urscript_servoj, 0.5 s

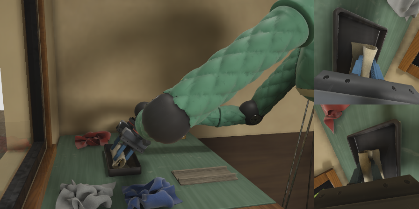R joints 34 -2 -47 71 25 -59 -94, 852 243 32, 41 45 -80, -53 -59 -61, 24. L joints 40 45 -70 101 17 -88 15, 755 330 31, 41 45 -79, 53 59 61, 23. Torso joints 824. Base. Camera -20 1178 467, 56 -81 -18, -82 -57 1
servoj([0.5974, -0.0357, -0.8180, 1.2368, 0.4374, -1.0254, -1.6394]) # right
rq_move(199) # right
servoj([0.7052, 0.7905, -1.2180, 1.7599, 0.2923, -1.5380, 0.2605]) # left
rq_move(201) # left
set_torso([0.824])
set_base([0.000, 0.000, 0.0000])

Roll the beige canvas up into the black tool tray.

servoj([0.5959, -0.0351, -0.8188, 1.2376, 0.4360, -1.0263, -1.6378]) # right
rq_move(204) # right
servoj([0.7053, 0.7903, -1.2183, 1.7601, 0.2929, -1.5373, 0.2596]) # left
rq_move(208) # left
set_base([0.000, 0.000, 0.0001])
